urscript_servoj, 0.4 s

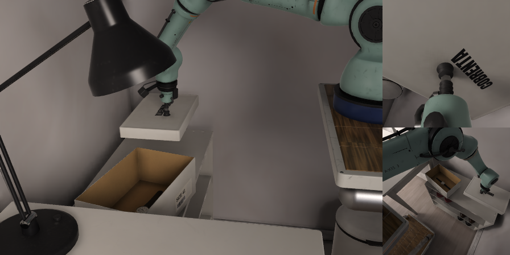R joints 30 76 1 65 -4 33 92, 828 -468 142, 7 -7 -99, 88 -47 10, 0. Camera 469 877 703, 18 -90 -40, -98 -19 -2
servoj([0.5232, 1.3338, 0.0101, 1.1308, -0.0691, 0.5796, 1.5992])
rq_move(255)

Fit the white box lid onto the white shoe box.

servoj([0.3729, 1.1739, -0.0381, 1.4205, -0.0246, 0.4737, 1.7375])
